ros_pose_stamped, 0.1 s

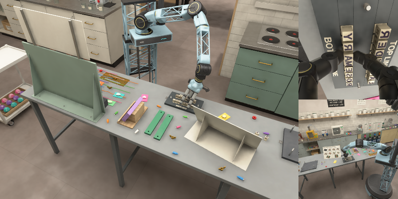R 763 151 49, -11 -20 -97, 65 -76 8, 12, tips 0 -19 176, 30 100 174, 0 17 177, -30 96 176. Base. Camera 1905 -543 1192, -71 23 -66, 31 95 -1
pose: {position: {x: 0.7628, y: 0.1514, z: 0.0493}, orientation: {x: 0.934, y: 0.339, z: -0.084, w: 0.076}}
gripper: {position: 0.0123}
thumb: {thumb_x: 0.0000, thumb_y: -0.0186, thumb_z: 0.1756}
index: {index_x: 0.0303, index_y: 0.1004, index_z: 0.1744}
middle: {middle_x: 0.0000, middle_y: 0.0170, middle_z: 0.1773}
ring: {ring_x: -0.0303, ring_y: 0.0955, ring_z: 0.1763}
base: {forward: 0.0000, left: 0.0000, turn_left: 0.000}

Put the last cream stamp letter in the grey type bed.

pose: {position: {x: 0.7627, y: 0.1504, z: 0.0439}, orientation: {x: 0.934, y: 0.339, z: -0.084, w: 0.076}}
gripper: {position: 0.0000}
thumb: {thumb_x: 0.0000, thumb_y: -0.0116, thumb_z: 0.1733}
index: {index_x: 0.0303, index_y: 0.1010, index_z: 0.1739}
middle: {middle_x: 0.0000, middle_y: 0.0064, middle_z: 0.1733}
ring: {ring_x: -0.0303, ring_y: 0.0960, ring_z: 0.1761}
base: {forward: 0.0000, left: -0.0001, turn_left: 0.000}
